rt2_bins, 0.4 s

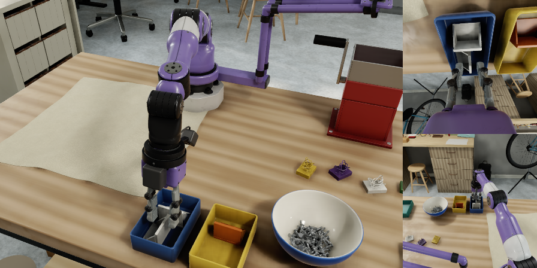R 478 133 60, 16 0 -99, 1 100 0, 28. Camera 880 362 567, -75 -30 -59, -37 93 0

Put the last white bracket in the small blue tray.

0 98 120 181 128 149 129 168
